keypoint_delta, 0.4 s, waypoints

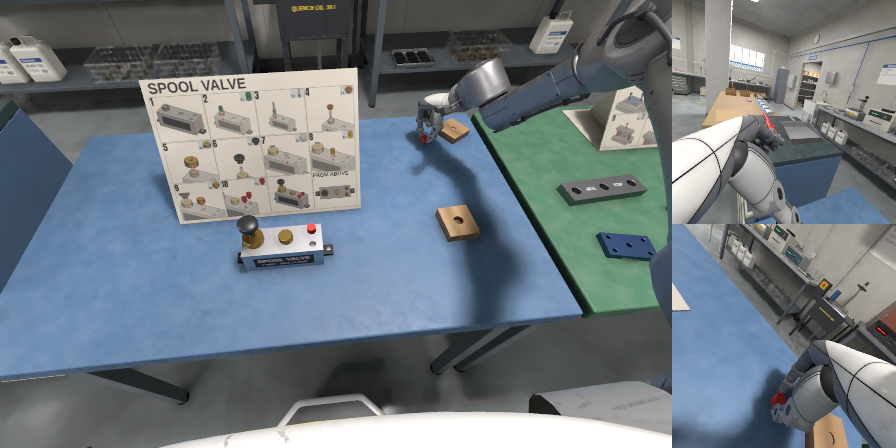R 249 554 707, 0 100 0, -46 0 89, 7, tips 16 33 135, 17 64 136, 7 47 80, -11 43 71. L -546 250 232, -14 66 74, 98 18 3, 104, tips 9 10 133, 25 -112 135, 6 -113 135, -11 -113 131. Base. Head -6 54. Camera 580, 0 81 59, 100 0 0

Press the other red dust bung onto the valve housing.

R500500500497500506503500494t502525491i504476490m500500496r500500497 L500500500500500500500500500 B500500500 E501500
